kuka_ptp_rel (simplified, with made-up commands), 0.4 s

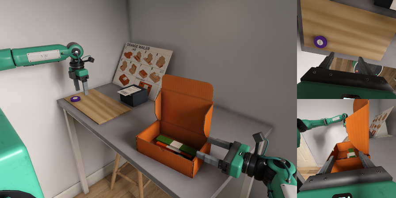R joints 53 43 -59 80 -28 69 -90, 621 -136 81, -15 99 -3, 99 15 0, 80. L joints 114 77 -113 94 -84 90 18, 536 551 108, -1 0 -100, 3 -100 0, 79. Torso joints 516. Base. Camera 122 -395 525, 62 65 -44, 72 -69 -2

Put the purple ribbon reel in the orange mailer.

R: PTP_REL {A1 -0.09, A2 -0.04, A3 -0.01, A4 -0.12, A5 0.00, A6 0.06, A7 -0.14}
R: GRIP(80.2)
L: PTP_REL {A1 -0.54, A2 0.50, A3 -0.90, A4 -14.53, A5 -0.48, A6 -0.27, A7 -16.69}
L: GRIP(82.1)
SET_torso({t1 1.2})
